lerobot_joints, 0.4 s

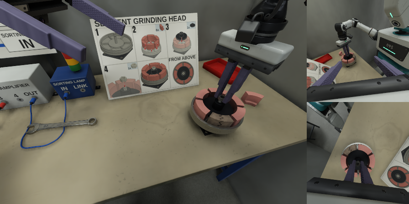R joints -50 131 67 107 -64 91 -67, 417 -234 967, 0 0 -100, 86 51 0, 18. L joints 84 41 -46 86 -41 91 -45, 408 76 1144, -30 -85 -42, -95 32 3, 128. Torso joints 257. Base. Head -3 46. Camera 151 -5 1227, 70 -4 -72, -6 -100 0
{"right_j1.pos": -50.2, "right_j2.pos": 131.0, "right_j3.pos": 66.8, "right_j4.pos": 107.2, "right_j5.pos": -63.7, "right_j6.pos": 90.5, "right_j7.pos": -67.5, "right_grip.pos": 14, "left_j1.pos": 83.7, "left_j2.pos": 41.0, "left_j3.pos": -46.3, "left_j4.pos": 86.4, "left_j5.pos": -41.1, "left_j6.pos": 90.9, "left_j7.pos": -44.8, "left_grip.pos": 100, "t1.pos": 256.6, "forward.pos": 0.0, "left.pos": 0.0, "turn_left.pos": 0.0, "pan.pos": -3.4, "tilt.pos": 45.7}

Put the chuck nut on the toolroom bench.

{"right_j1.pos": -49.9, "right_j2.pos": 131.2, "right_j3.pos": 66.5, "right_j4.pos": 106.9, "right_j5.pos": -63.4, "right_j6.pos": 90.5, "right_j7.pos": -94.1, "right_grip.pos": 0, "left_j1.pos": 83.5, "left_j2.pos": 41.1, "left_j3.pos": -46.3, "left_j4.pos": 86.5, "left_j5.pos": -41.1, "left_j6.pos": 90.8, "left_j7.pos": -44.8, "left_grip.pos": 100, "t1.pos": 257.3, "forward.pos": 0.2, "left.pos": -0.1, "turn_left.pos": 0.0, "pan.pos": -3.5, "tilt.pos": 45.7}
